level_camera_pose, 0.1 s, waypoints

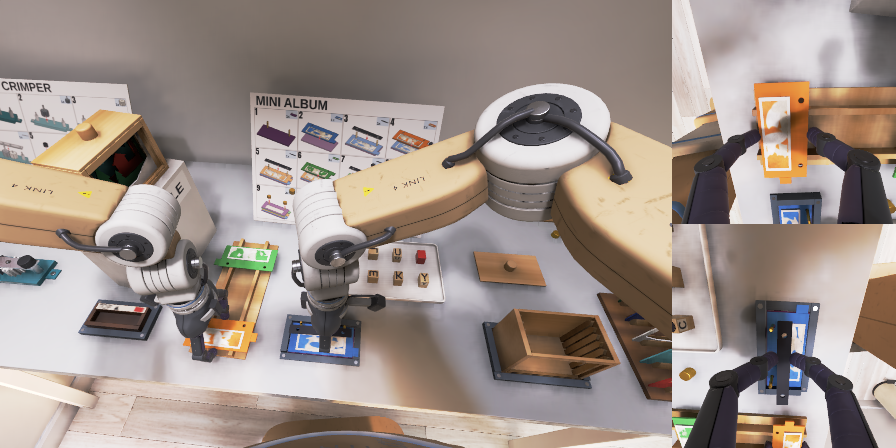R -15 561 208, -2 100 0, -8 0 -100, 12, tips 0 -15 146, 0 14 147. L -221 582 211, 0 100 0, 10 0 100, 52, tips 0 34 146, 0 -35 147. Base. Camera 609, 0 77 63, 100 0 0
R496640302498600500492500400012t500500500i500500500 L445645303500600500510500600052t500500500i500500500 B500500500

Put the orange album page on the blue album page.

R496640302498600500492500400000t500506498i500492497 L445645303500600500510500600037t500495499i500508498 B500500499
